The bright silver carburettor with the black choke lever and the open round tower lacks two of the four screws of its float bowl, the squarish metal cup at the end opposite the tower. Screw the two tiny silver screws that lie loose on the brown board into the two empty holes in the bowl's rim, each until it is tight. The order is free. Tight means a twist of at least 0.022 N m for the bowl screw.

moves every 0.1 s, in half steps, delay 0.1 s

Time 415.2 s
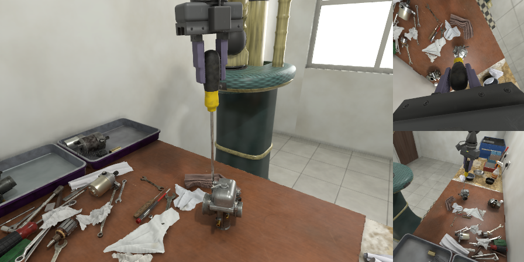C524 R506525364502600500590498544033e529440435

R496498502497386499500
R500498500498388501500
R504500503496388502500
R503498505496386502500
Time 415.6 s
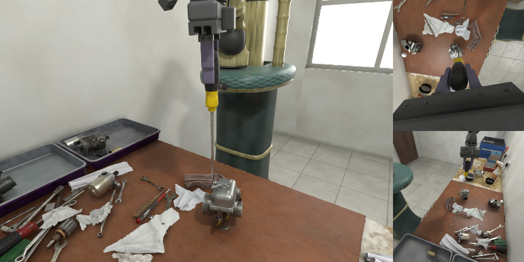C524 R506525365503600500514500599033e523439436

R499498507496386502500
R497498499498386501500
R497498499498386501500
R497498499498386501500
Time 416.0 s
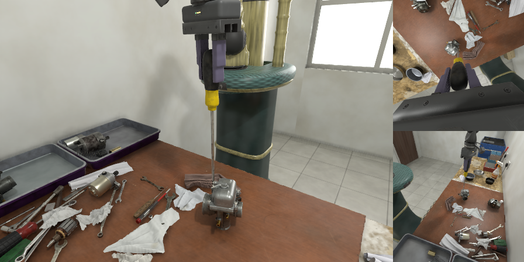C524 R506525365502600499433502574033e517438438

R498500505496386502500
R500500504496386502500
R497498499498386501500
R496498497498386501500
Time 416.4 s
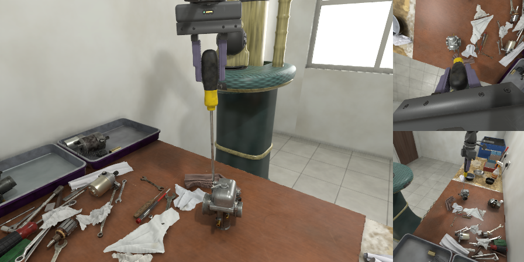C524 R505525366502600499400502497033e511439440

R496500497498386501500
R498498501496386502500e462512505
R500498500496386502500
R500500496498386501500
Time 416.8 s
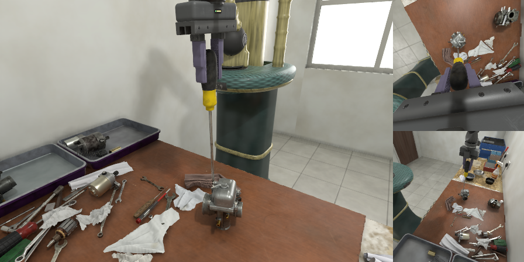C524 R505525365502600499437501422033e503441440

R502500495498386501500
R498500501496386500500
R498498501496386500500
R503498501496386502500
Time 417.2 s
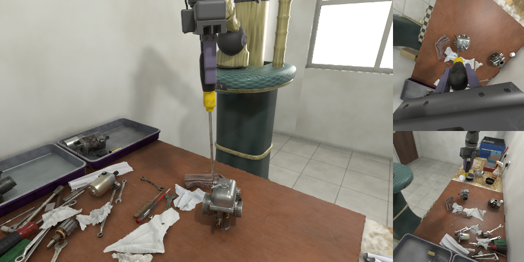C524 R505525365503600499520499402033e496444440

R504498498496386502500
R503500496498388501500
R502498499498404501500
R504500498498428501500
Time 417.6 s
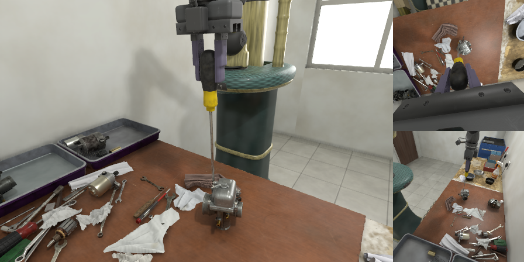C524 R505525364503600500586497450033e490449440

R504500503498458501500
R503498501500484500500
R500496500
R499498498500500500500
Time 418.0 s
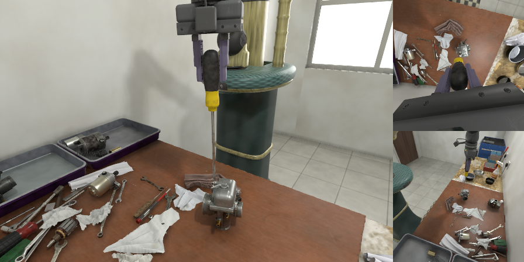C524 R506525364503600500597497475033e488451440

R497500499
R496500502
R496504500
R498506501500514500500
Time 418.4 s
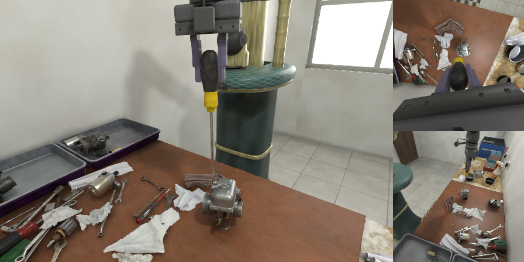C524 R505525364503600500597497475033e487451440

R501504502500532500500
R500500500502550499500
R501500502502564499500
R498500501502572499500
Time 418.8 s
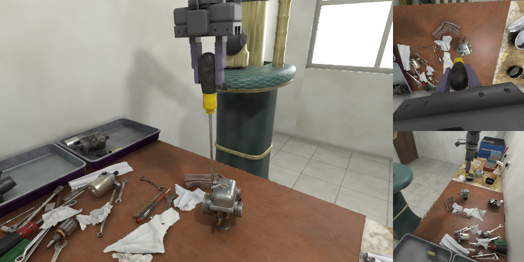C524 R505526364503600500585497448033e489450439

R499500503502574499500
R499500503502572499500
R499500503502572499500
R499500503502572499500
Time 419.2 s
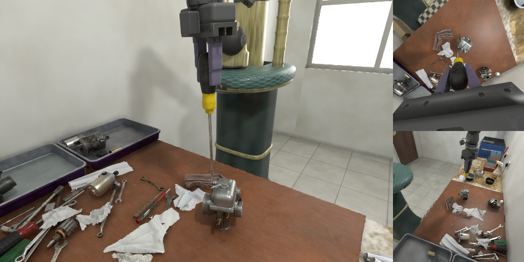C524 R504526365503600499545498411033e493447440

R504500500503574501500
R504500498503574501500
R498500501502572499500
R496500502502572499500
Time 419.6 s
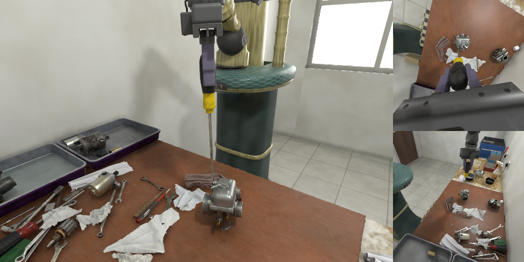C524 R505526365503600500490500400033e498444440

R501500506500572500500
R506500504501572502500
R503500501503574501500
R501500502502574499500
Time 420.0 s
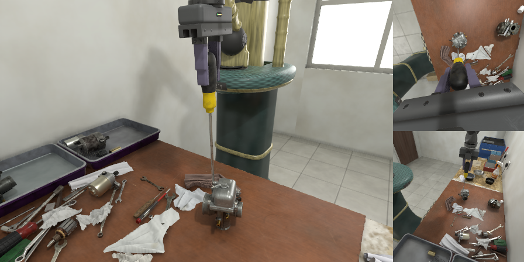C524 R505526365503600499439501421033e502442440

R501500502502572499500
R501500502502572499500
R499500503502572499500
R501500502502574499500
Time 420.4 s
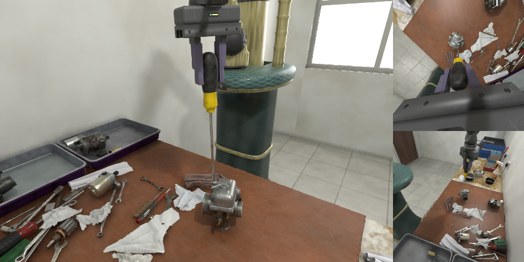C524 R505526366503600499406502465033e507440440

R504500500503574501500
R504500500503574501500
R501500502502574499500
R500500500502574499500
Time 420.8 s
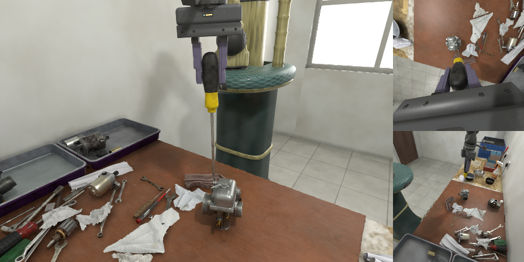C524 R506526366503600499402503521033e512439439

R500500500502572499500
R503500501502572499500
R503500501502574499500
R502500499502574499500
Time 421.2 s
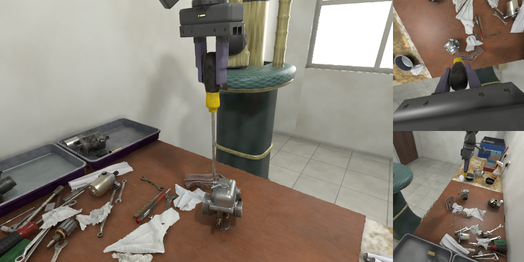C524 R506526366502600499428502569033e516438439

R501500497502572499500
R499500498502574499500
R499500498502574499500
R499500498502572499500
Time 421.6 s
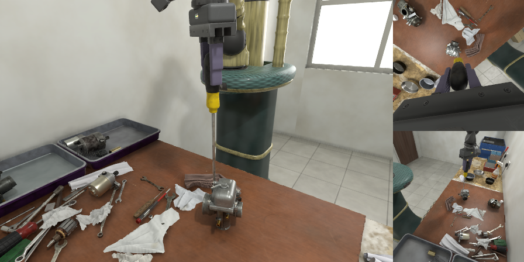C524 R506526365503600499476501597033e520439437

R503500496503572501500
R503500496503574501500
R501502497502572499500
R501502502500572500500
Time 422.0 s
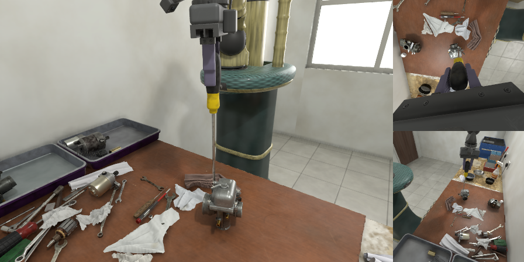C524 R506526364503600500531499595033e524439436

R499500503500574500500
R499500498502574499500
R501500493504572500500
R503500496503572501500
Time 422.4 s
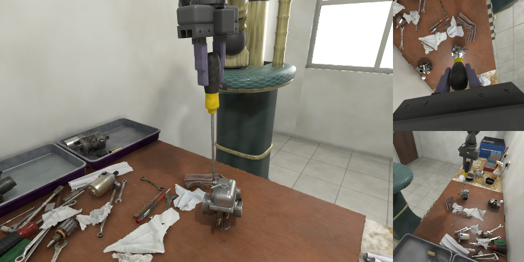C524 R506526365503600499577498563033e528440435

R501500502500572500500
R498500496502572499500
R499500498502570499500
R497500499502560499500
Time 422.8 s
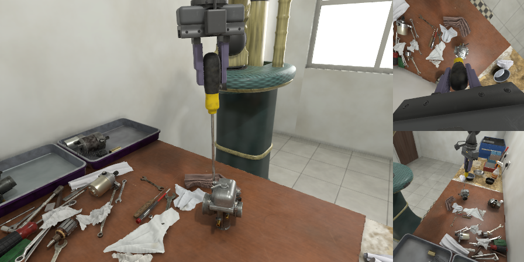C524 R506526364503600500599498514033e532441433

R499500503500536500500
R499500503
hold
hold
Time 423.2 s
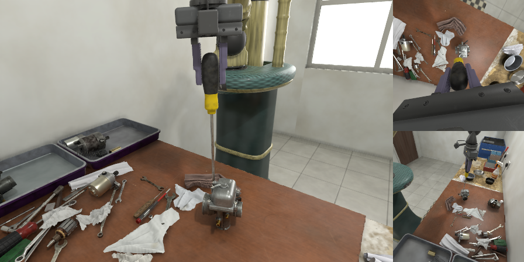C524 R506526364503600500600497492033e534442432

R501500502
hold
R493500499501494497500
R496494502500476500500
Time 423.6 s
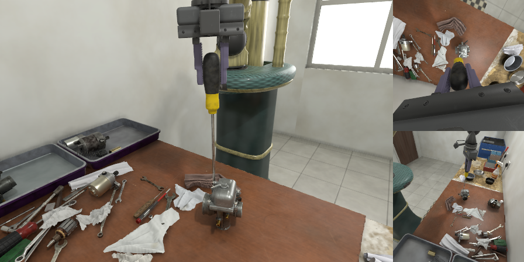C524 R506526364503600499600497493033e535441433

R497492504498452501500
R503492505496422502500
R502496499498402501500
R502498499498396501500
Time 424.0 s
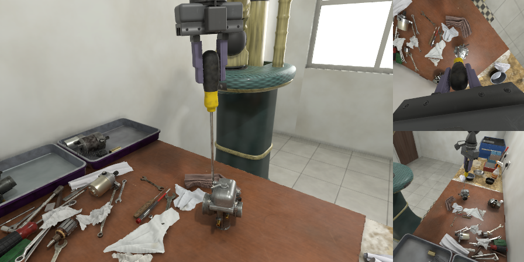C524 R506525365503600499593498537033e531440434

R506500504496394502500
R505498506496394502500
R503496505496392502500
R501498502498392501500
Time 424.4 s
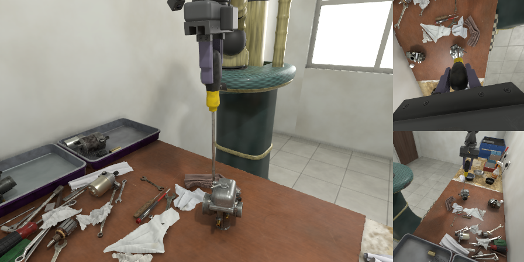C524 R506525365502600499537500593033e526439436

R500498504498394501500
R499498503498394501500
R500500500498392501500
R500500500498392501500
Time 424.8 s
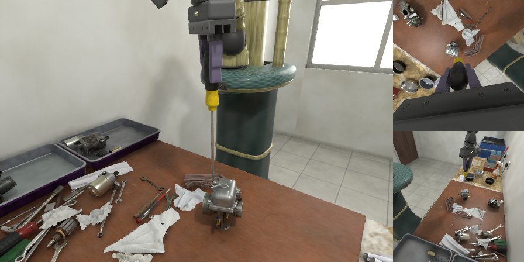C524 R506525366502600499458501591033e521438438

R500498500498392501500
R495498507496392500500
R495500507496394500500
R497498499498394501500
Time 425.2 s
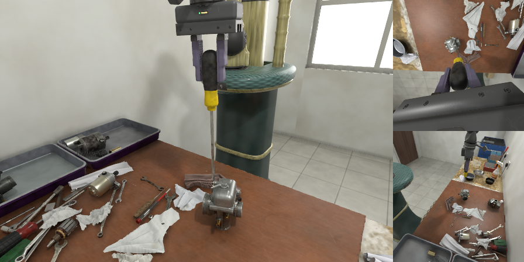C524 R505525366503600499405503531033e515438439

R500498496499394503500
R496500500496394502500
R497500504496394502500
R496498497498392501500
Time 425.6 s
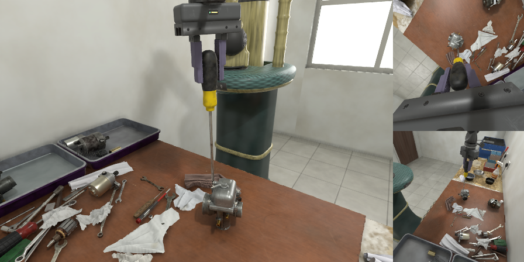C524 R505525366502600499412502453033e509439440

R498498496498394501500
R503498501496392502500
R501498502496392502500
R496500495498394501500
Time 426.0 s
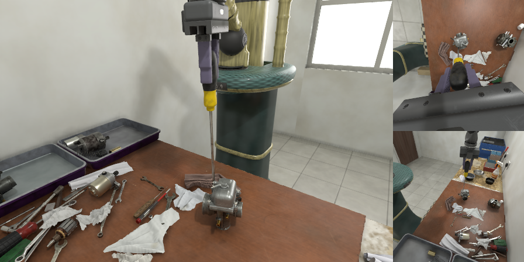C524 R505525365502600499475500403033e503441440

R497500495498396501500
R502498495498394501500
R501498502496394500500e464520500
R501500502496392500500
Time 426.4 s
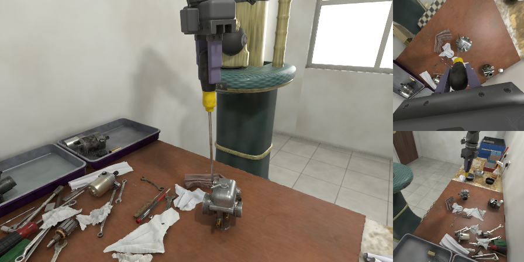C524 R505525364502600500552498415033e496445440

R504498498498398501500
R506496499498418501500
R507498501498442501500
R503500501498470501500
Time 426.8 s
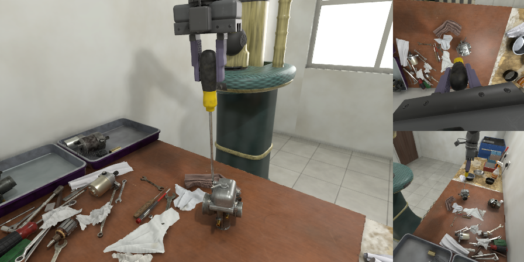C524 R505525364503600499594497467033e490449440

R503500501
R503498501500498500500
hold
hold
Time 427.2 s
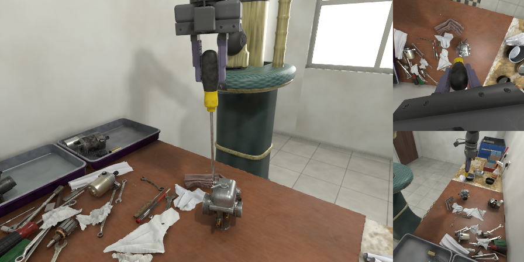C524 R506525364503600499597497476033e489449440

R500500500
hold
R496500500
hold
hold
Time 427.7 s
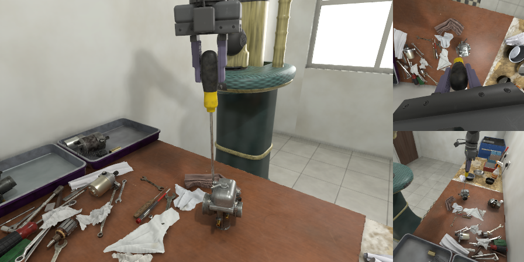C524 R505525364503600499597497475033e489450440

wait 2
R503500501
R504502503500504500500
R504504503500520500500
R500502500502540499500
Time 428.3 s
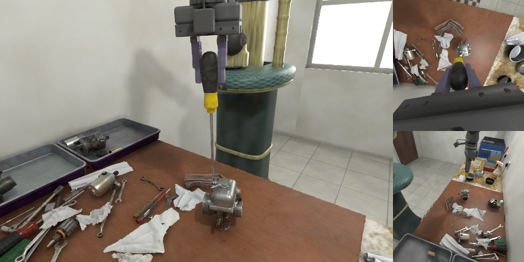C524 R505526364503600499597497474033e489450440

R500500500502556499500
R498502501502568499500
R498502501502572499500
R498502501502574499500
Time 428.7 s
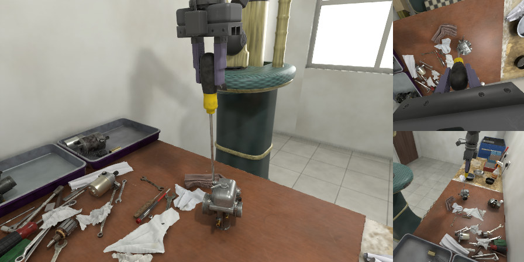C524 R505526364503600499574498433033e492447440

R499502503502574499500
R499502503502574499500
R499500503502572499500
R503500501503572501500
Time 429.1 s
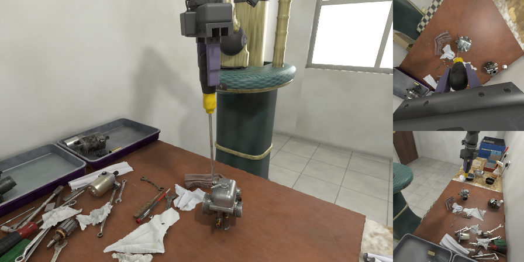C524 R505526365503600499527498404033e497445440

R503502501503572501500
R499500503502572499500
R501500502502572499500
R501500502502574499500
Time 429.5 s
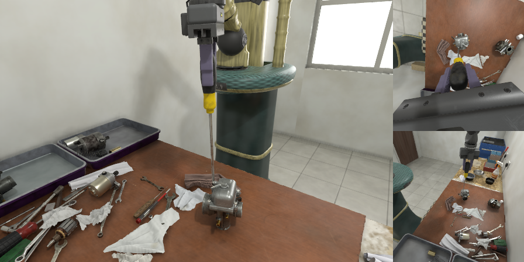C524 R505526365503600499472500404033e501442440

R501500502502574499500
R501500502502574499500
R501500502502572499500
R501500502502572499500
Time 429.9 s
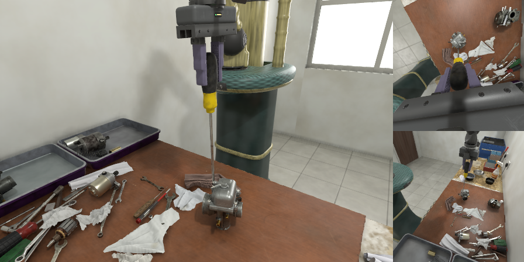C524 R505526366503600499425501434033e506441440

R502500504502574499500
R502500504502572499500
R499500498504572498500
R501500497504574498500
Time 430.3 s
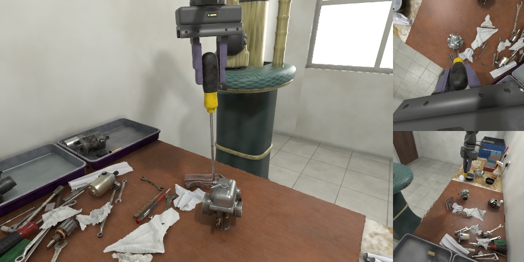C524 R505526366503600499401502483033e510439440

R503500501502574499500
R505500502501572502500
R508500503501572502500
R504500500502574499500
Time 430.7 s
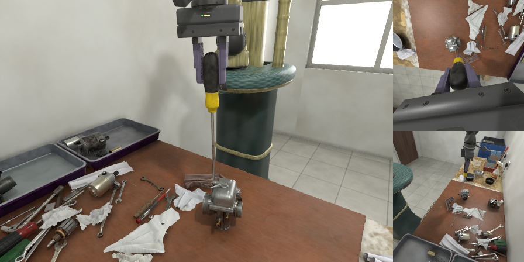C524 R506526366502600499408502539033e515439439

R496500497501574497500
R495500498501572497500
R498500496502572499500
R502500495503574501500
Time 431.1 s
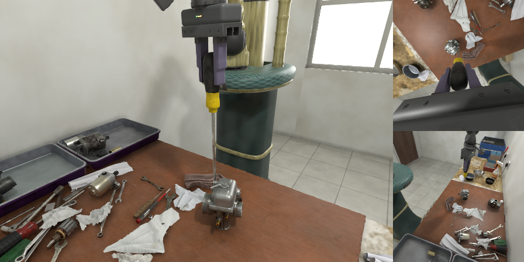C524 R506526366503600499442502582033e519439438

R504500500501574502500
R501500502500572500500
R499500498502572499500
R501500497502572499500
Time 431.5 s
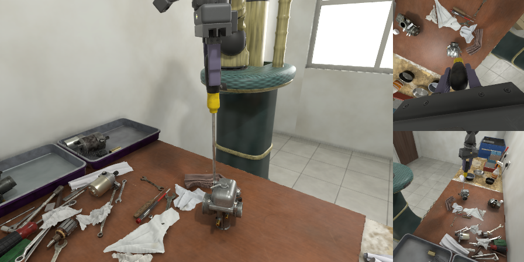C524 R506526365503600499495501600033e523439437

R499500498502574499500
R499500498502574499500
R499500498502574499500
R503500496503574501500
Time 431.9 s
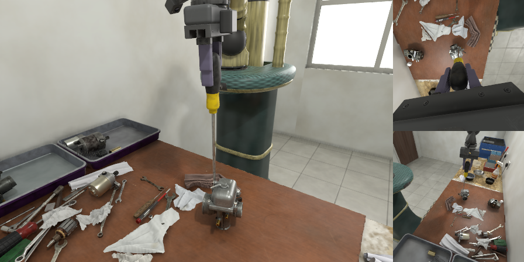C524 R506526365503600500549499587033e527440435

R504502500501572502500
R499502503500572500500
R496500497502574499500
R495500494504574498500
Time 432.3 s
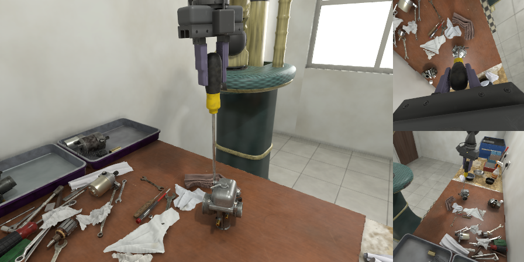C524 R506526365503600499588498548033e531440434

R497500499502570499500
R498502505500566500500
R503500501501552502500
R501500497503524501500
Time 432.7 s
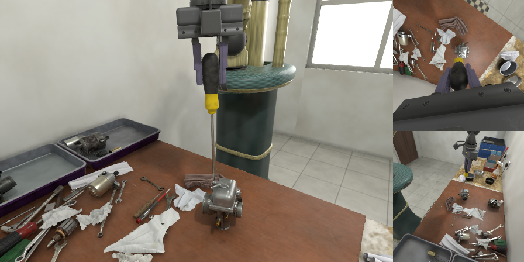C524 R506526365503600499600497498033e535441433

hold
hold
R499500503
hold
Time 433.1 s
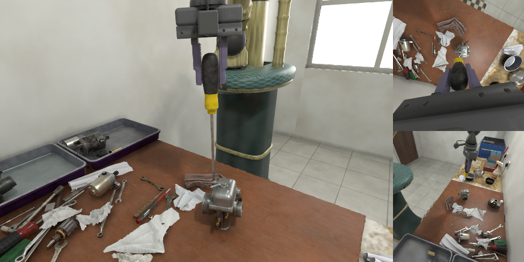C524 R506526365503600499600497492033e535442432

R501500497
R499500498500492500500
R501496502498470501500
R501492502498444501500
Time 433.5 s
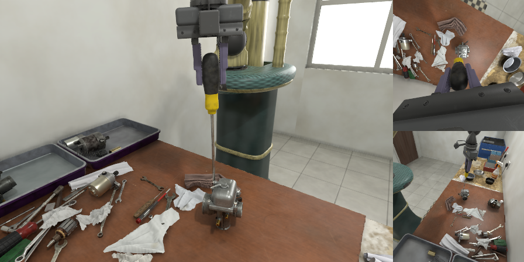C524 R506526364503600500600497495033e535442432

R500492500498416501500
R502496504496396502500
R503498505496388502500
R503498507496386502500
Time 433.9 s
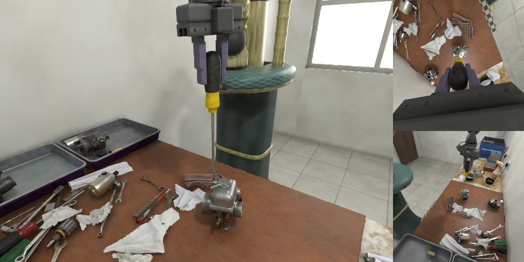C524 R506525365502600499579499561033e531440434

R496498502497386499500
R499500503498386501500
R499500503498386501500
R501498506496386502500
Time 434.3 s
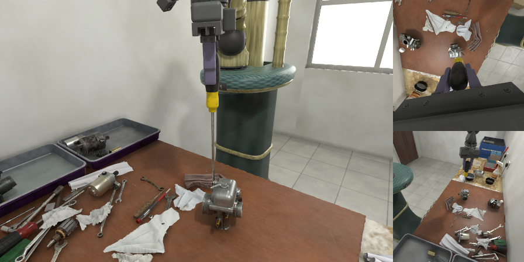C524 R506526365502600499504501600033e525439436

R500498504496388502500
R498498501498386501500
R497498499498384501500
R497498504496384502500
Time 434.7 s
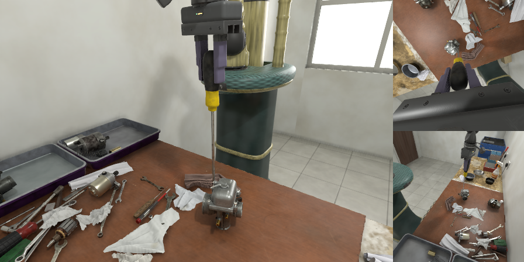C524 R506525366502600499427502568033e519438438

R498498505496386502500
R497498499498386501500
R496500497498386501500
R498500496498386501500
